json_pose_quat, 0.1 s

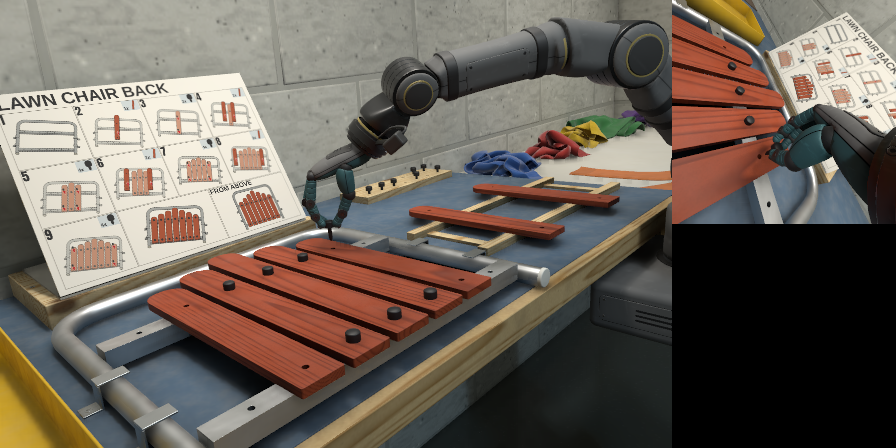R 407 516 83, 8 6 -99, 80 59 10, 8, tips 13 29 104, 20 50 105, 5 50 104. Base. Camera -167 1004 289, 73 -63 -27, -67 -73 -10
{"arm": {"position": [0.407, 0.516, 0.083], "rotation": [0.022, 0.452, 0.891, 0.045], "gripper": 0.008, "thumb": [0.013, 0.029, 0.104], "index": [0.020, 0.050, 0.105], "middle": [0.005, 0.050, 0.104]}, "base": [0.000, 0.000, 0.000]}

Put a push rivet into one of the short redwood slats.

{"arm": {"position": [0.407, 0.516, 0.081], "rotation": [0.024, 0.450, 0.892, 0.047], "gripper": 0.000, "thumb": [0.014, 0.037, 0.101], "index": [0.019, 0.046, 0.104], "middle": [0.005, 0.046, 0.103]}}
